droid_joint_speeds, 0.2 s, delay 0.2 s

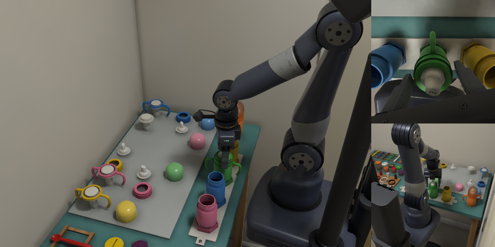R joints -7 1 126 0 52 162, 285 28 105, 0 0 -100, 42 -91 0, 68. Torso joints 478. Base. Camera -20 899 883, 37 -73 -58, -90 -44 -1

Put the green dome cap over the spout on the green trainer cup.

[-0.13, 0.47, -0.39, 0.00, -0.08, -0.27, 0.38, 0.000, 0.000, 0.000, 0.00]
